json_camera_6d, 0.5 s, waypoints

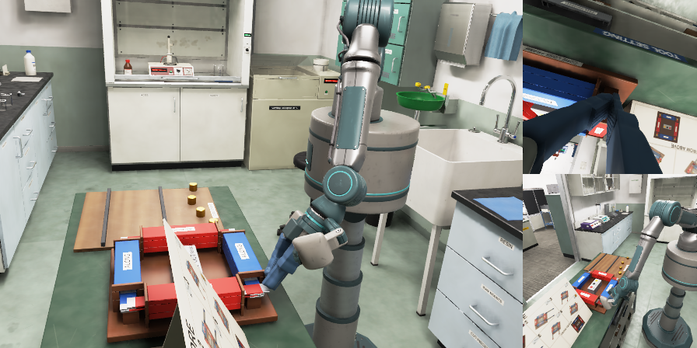R 19 222 958, -60 79 13, 26 35 -90, 0. Base. Camera 1492, 6 -94 -35
{"arm": {"position": [0.019, 0.222, 0.958], "rotation": [0.757, 0.504, 0.417, 0.265, 0.347, -0.900], "gripper": 0.000}, "base": [0.000, 0.000, 0.000]}

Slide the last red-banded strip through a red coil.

{"arm": {"position": [0.009, 0.224, 0.956], "rotation": [0.645, 0.629, 0.435, 0.266, 0.349, -0.899], "gripper": 0.000}, "base": [0.000, 0.000, 0.000]}
